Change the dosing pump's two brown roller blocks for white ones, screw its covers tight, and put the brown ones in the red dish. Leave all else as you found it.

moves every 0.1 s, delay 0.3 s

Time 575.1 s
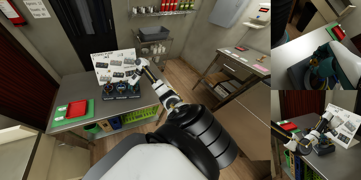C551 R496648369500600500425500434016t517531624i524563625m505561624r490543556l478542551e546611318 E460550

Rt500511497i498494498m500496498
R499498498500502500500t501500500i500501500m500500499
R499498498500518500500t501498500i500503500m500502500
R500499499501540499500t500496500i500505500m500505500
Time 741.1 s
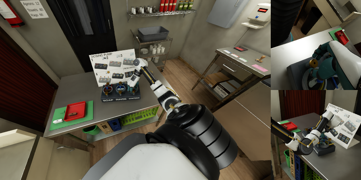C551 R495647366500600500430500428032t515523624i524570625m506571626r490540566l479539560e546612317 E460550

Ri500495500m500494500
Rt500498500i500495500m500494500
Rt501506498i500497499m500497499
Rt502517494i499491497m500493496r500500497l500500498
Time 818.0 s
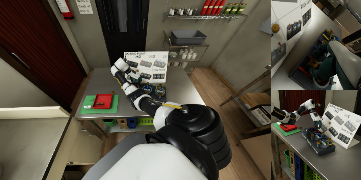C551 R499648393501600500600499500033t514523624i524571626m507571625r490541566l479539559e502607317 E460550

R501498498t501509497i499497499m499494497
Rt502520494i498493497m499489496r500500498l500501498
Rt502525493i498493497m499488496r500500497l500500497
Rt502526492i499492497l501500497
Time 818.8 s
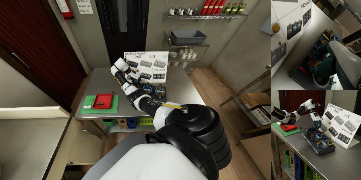C551 R499648392500600500600500501018t515530625i524563625m506563626r490541563l479539557e502607317 E460550

R501498499501441500500i499487496m500487494l500500498
R500498500501441500500
R500498500500441501500t501530488r499501498l500501498
R500498500500441501500
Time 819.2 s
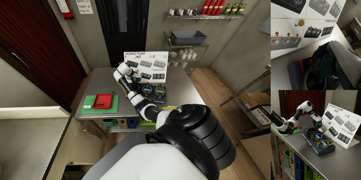C551 R499648393500600499576500565017t516530625i524563625m507562625r491540560l479539554e512620308 E460550

R500498500500441501500
R499498499500443501500t500529488r500501499l500501499
R499498499500445501500
R499498499500447501500
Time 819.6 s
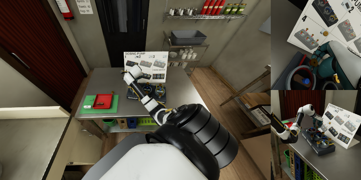C551 R499648393501600499502501600017t516530625i524563625m506561625r490541557l479540552e533626303 E460550

R499498499500450501500r500501499l500501500
R499498499499452501500
R499498498499452501500
R499499498499453501500
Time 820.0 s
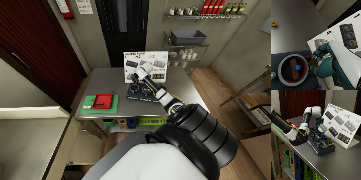C551 R499648393502600500432501573017t515531624i525564625m506562625r490542557l478541551e554617308 E460550

R500499499499452501500
R499498498499454501500
R499498498500470500500
R499498497500488500500
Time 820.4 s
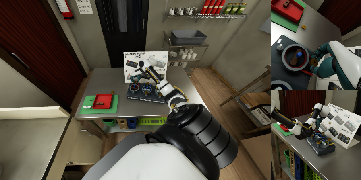C551 R499648393501600500401501515017t514531624i524564625m506562625r490543556l478542551e554609317 E460550

hold
hold
Rt503522493i498490497m500489496
R500498498500504499500t501508498i499497499m500496499
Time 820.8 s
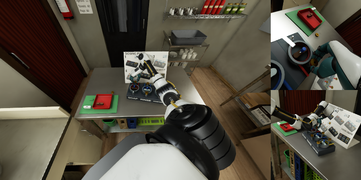C551 R499648392500600500402500479017t513531624i524563625m506562625r490543556l478542551e542604324 E460550

R500498498500520499500t500499500i500501500m500501500
R501499498501538499500t500497500i500504500m500503500
R501498498501547500500t500496500i500505500m500505500
R500498498501549500500t502493499i500508500m500507499r500499502l501498502
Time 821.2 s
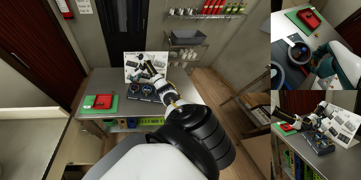C551 R499648392500600499401500483018t513529625i524563625m506563626r490543556l478542551e543604324 E460550

R499498499501549500500t502495500i500504500m500506499r500498506l501497503
R498498499501548501500t502498500r500499505l500498506
R498498500501549500500m500501500r500499503l500500504
R498498499501551500500m500499500r500500502l500500503
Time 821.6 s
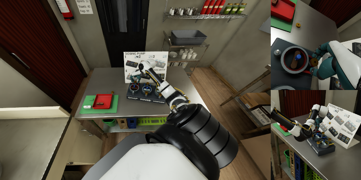C551 R499648392501600499411502546031t513524624i524570625m506569625r490542557l478541552e556610315 E460550

R498498499501554499500m500498500r500500502
R499498500501557499500r500500502l501499502
R499498500501558499500r500500502l500500502
R499497499501559499500r500500502
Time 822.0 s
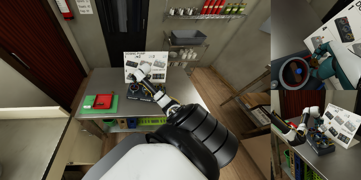C551 R499648392500600499462501593033t515523624i524570625m506571625r490541562l478539557e551620306 E460550

R499497499501559498500r500500502
R498497499500559498500
R498498499500559498500
R499497499501558499500
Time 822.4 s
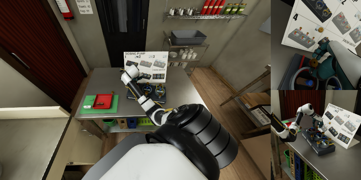C551 R499648393499600499542501591032t515523624i524570625m506570625r490541565l478539559e528626303 E460550

R500497499501557499500
R501496499500545499500
R500496498500522499500
hold
